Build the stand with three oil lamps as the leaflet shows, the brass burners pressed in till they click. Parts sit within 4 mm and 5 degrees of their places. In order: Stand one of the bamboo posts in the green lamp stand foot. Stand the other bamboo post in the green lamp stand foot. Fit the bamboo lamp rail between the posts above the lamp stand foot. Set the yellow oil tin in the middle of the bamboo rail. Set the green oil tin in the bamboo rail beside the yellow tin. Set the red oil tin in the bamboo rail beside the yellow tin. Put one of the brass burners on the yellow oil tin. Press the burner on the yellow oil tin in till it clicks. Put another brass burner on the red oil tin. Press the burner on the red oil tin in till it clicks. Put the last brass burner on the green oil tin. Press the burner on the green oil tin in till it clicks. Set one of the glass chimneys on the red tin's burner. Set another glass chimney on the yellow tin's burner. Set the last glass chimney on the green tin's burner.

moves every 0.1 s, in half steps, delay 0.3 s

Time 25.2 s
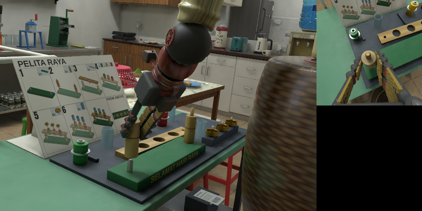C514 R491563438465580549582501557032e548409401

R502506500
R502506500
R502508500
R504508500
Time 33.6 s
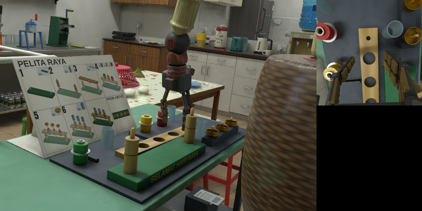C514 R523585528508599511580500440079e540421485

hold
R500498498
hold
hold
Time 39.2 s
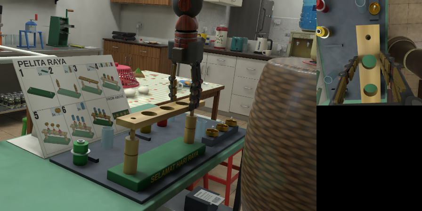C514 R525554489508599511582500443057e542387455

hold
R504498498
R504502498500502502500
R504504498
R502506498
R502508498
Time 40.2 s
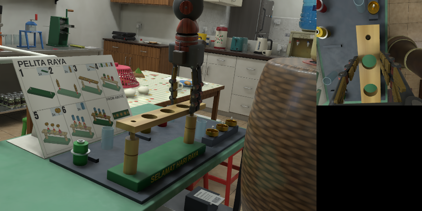C514 R525557489508599512582500442057e542388456

R504508498
R502508498
R502508498
R502508498
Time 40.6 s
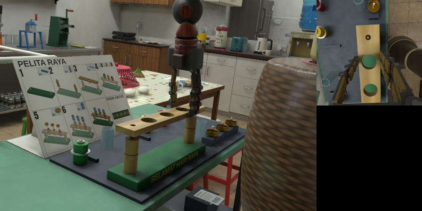C514 R525559488508599512582500443057e541391457

R502508498
R502508498
R502506498
R504504498
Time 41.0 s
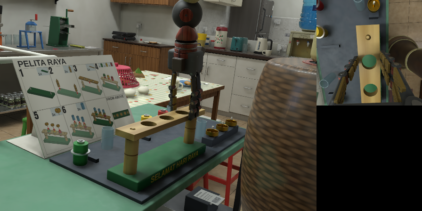C514 R525562489508599512582500443057e540393457

R504502498
hold
R502498498
hold
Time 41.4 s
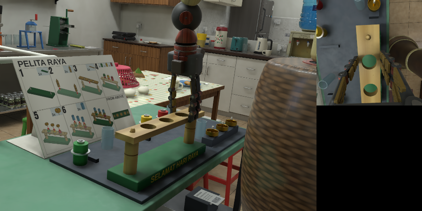C514 R525563489508599512582500443057e540393458

hold
hold
hold
hold
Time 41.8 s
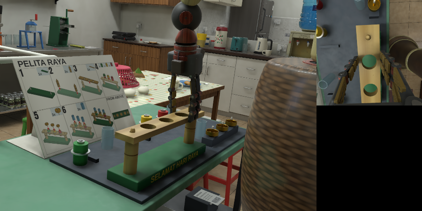C514 R525563489508599511582500443057e540393458

R504498498500500500517
hold
hold
hold
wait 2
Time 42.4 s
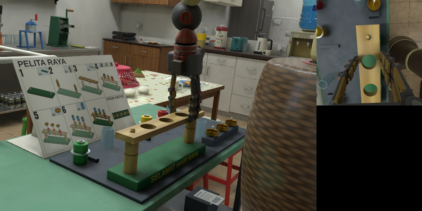C514 R525563488508599511582500443062e540393458

R502492498
R502480498
R500468502
R497460506
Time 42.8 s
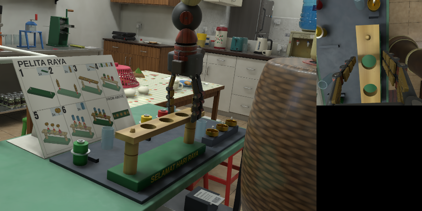C514 R525562488508599511582500443074e540393458

R491462517502496500500
R483470536506490498500
R474484550512484497500
R467498559518476494500
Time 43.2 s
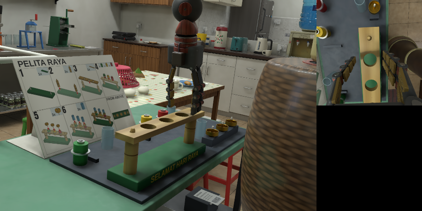C514 R524555490508599512583501444074e542387455

R463506561520470494500
R461512562522468496500
R463514563524468496500
R465516563524468496500
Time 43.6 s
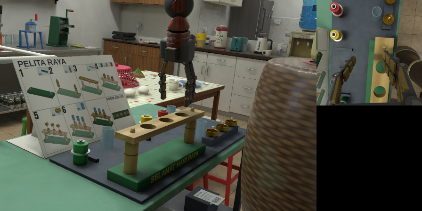C514 R518554501508597522589502455074e540389455

R463516561522466496500
R463516561522466496500
R463518563524468496500
R465522561524468496500
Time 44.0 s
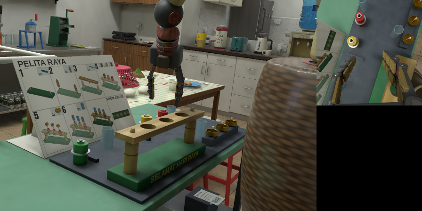C514 R509559516504592540598504481074e538400455

R469528555520472496500
R474534546514480499500
R481534532510488499500
R489528517
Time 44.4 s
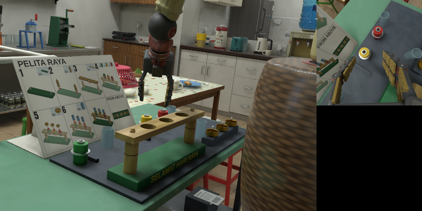C514 R501564529497585553600501504074e537412456

R496520504
R502512500
R502506500
R504502498
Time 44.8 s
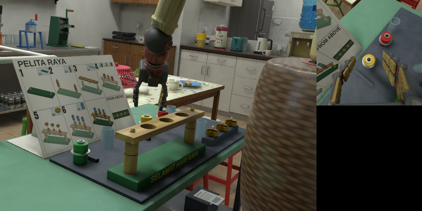C514 R498570534495583556600500509074e536420458

hold
hold
hold
R500506498500498500488
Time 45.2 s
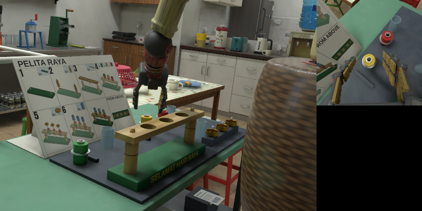C514 R498572534495582556600500509074e536421458

R500518498498498500500
R502528498
R500530500
R502530498
R502524498
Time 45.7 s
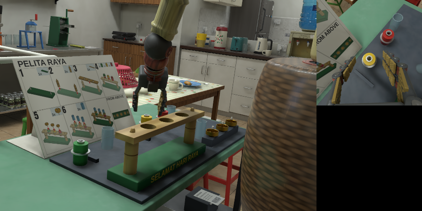C514 R498575534494583555599500510074e535424459

R502516498
R502510498
R502502498
hold
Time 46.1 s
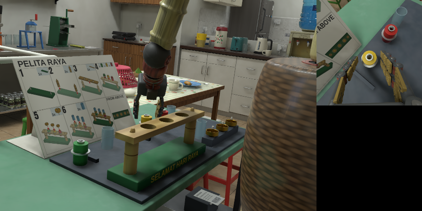C514 R498581534494583555599500510062e534430460

hold
hold
R502496500500500500469
hold
hold
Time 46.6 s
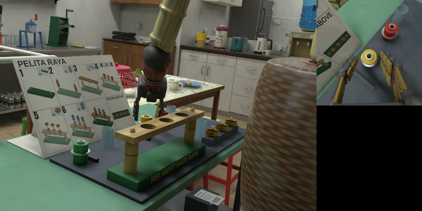C514 R498582534494583555599500510062e534430460

hold
hold
hold
hold
hold
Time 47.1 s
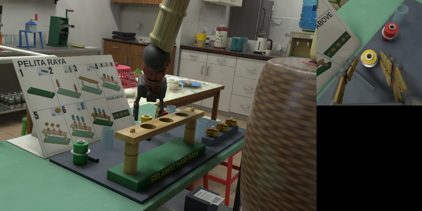C514 R498582534494583555599500510058e534430460

hold
hold
hold
R502498498500500500490
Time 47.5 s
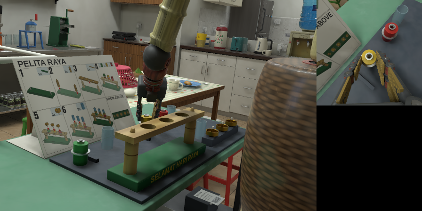C514 R498582534494583555599500510038e534430460

R502496498
R502484498
R502468498
R505446492
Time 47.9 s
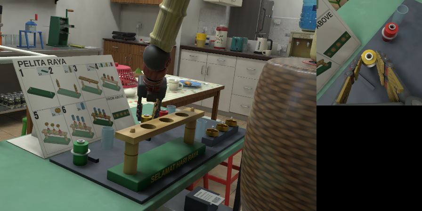C514 R498582534494583555599500510038e534430460

R508430481
R511420463500498500500
R515420443500496500500
R520428426500494500500
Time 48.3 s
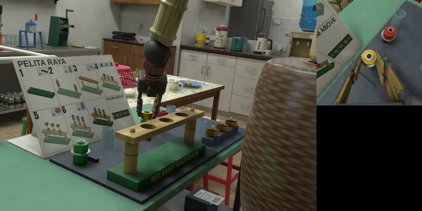C514 R498574533494583555599500510038e536421458

R521438416500494500500
R523448412500494498500
R522454408500492498500
R522458408498492498500
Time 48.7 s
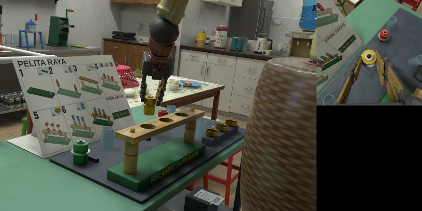C514 R501559520492583556599501514038e542406446

R524460406498492500500
R526460405498494500500
R526458405500494500500
R524460408500492500500
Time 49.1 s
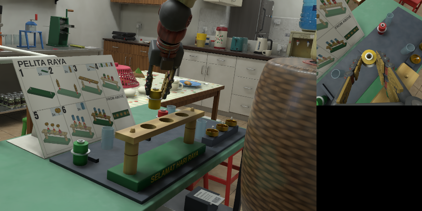C514 R505549501489583555598500519038e548396432

R522462410498492500500
R523472416
R520484428498498498500
R514500451500498498500e494494482
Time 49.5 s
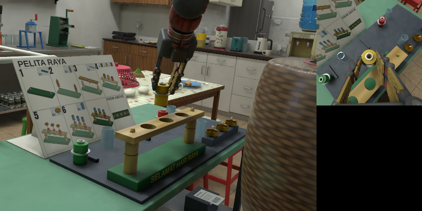C514 R510541481486582555597501524038e556387419

R508512471e486506495
R507520485
R505518494
R506516498
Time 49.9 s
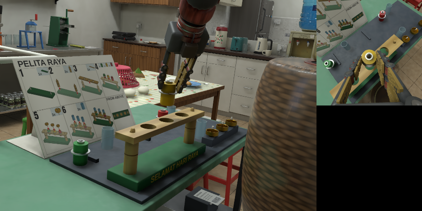C514 R513539468485583554597500526038e557384413

R504514498
R502508500
R502504500
hold
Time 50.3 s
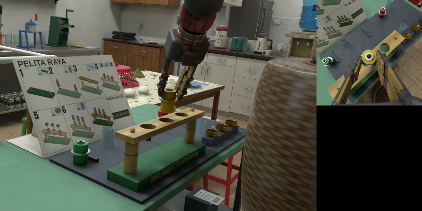C514 R513543466485583554597500526038e555388414

hold
hold
hold
hold
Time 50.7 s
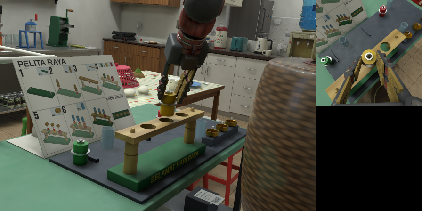C514 R513545466485583554597500526038e555388414

hold
R504496502
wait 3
R502500500
R502504502
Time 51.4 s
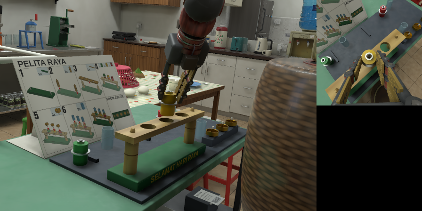C514 R513544467485583554597500526038e555388414

R502508502
R502508502
R502508500
R504508500498500502500
R504508500
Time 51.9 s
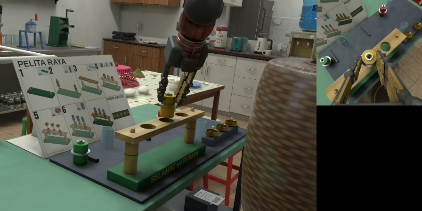C514 R513546467485583554597500526038e554390415

R502506500
R502508500
R504510500
R504508500
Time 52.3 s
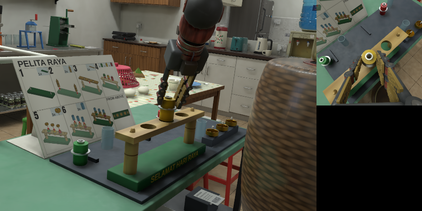C514 R513549467485583554597501526038e554392415

R502506500500500500500
R502506500
R504508500
R504508500
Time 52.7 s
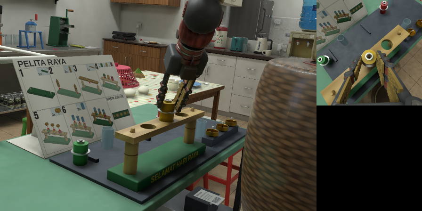C514 R513551467485583554597501526038e552394416

R504508502
R502508502
R502508500
R502508498
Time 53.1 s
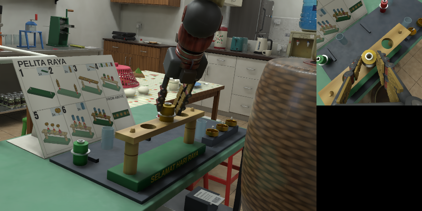C514 R513553467485583554597501526038e552395416

R504508500
R504508500
R502508500
R502504500
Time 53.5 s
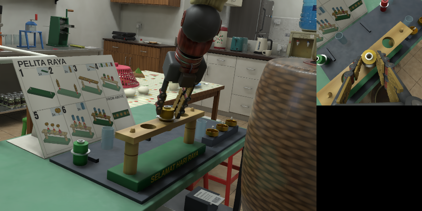C514 R513556467485583554597501526038e550398417

hold
hold
hold
hold
hold
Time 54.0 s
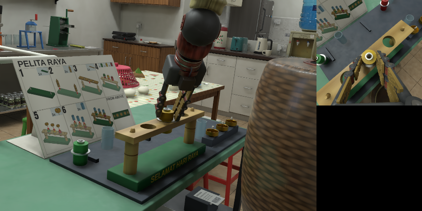C514 R513557467485583554597501526038e550399417

hold
hold
R504498502500500500524
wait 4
R502496500
hold
hold
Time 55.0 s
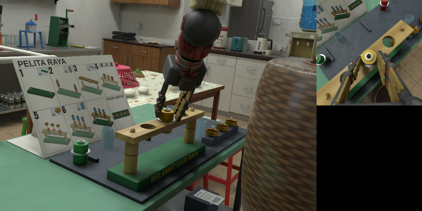C514 R513557467485583554597501526050e550399417

R504492500
R504480500
R500462500
R496444498
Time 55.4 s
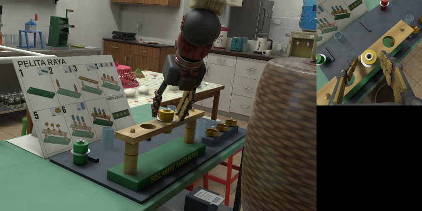C514 R513557467485583554597501526062e550399417

R488438497
R480448498500498500500
R468470497500496500500
R451492494500492498500
